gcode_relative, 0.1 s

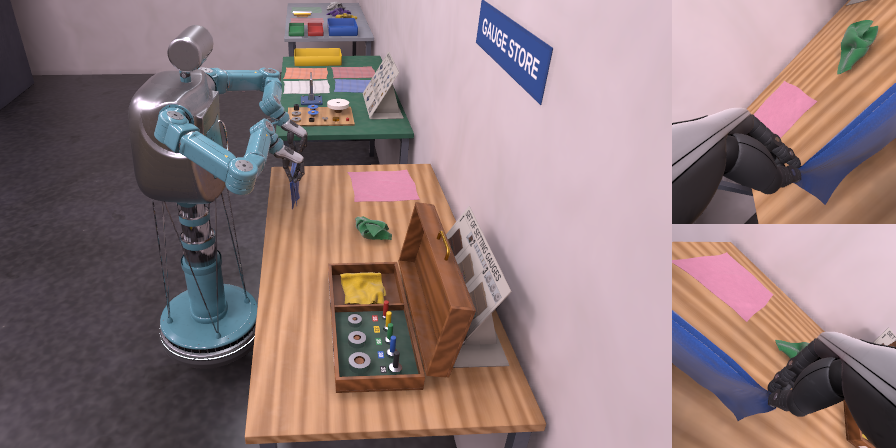R 428 -91 172, -1 0 -100, 100 1 -1, 0, tips 14 37 125, 23 49 125, 8 52 126. L 424 141 173, -1 0 -100, -100 -1 1, 0, tips 16 -37 125, 23 -48 125, 5 -45 122. Base. Camera 635 -1941 1143, -2 84 -53, 100 3 0

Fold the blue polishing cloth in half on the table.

T1 G91 G1 X3.0 Y0.0 Z-5.9
T2 G91 G1 X3.0 Y-0.1 Z-5.9
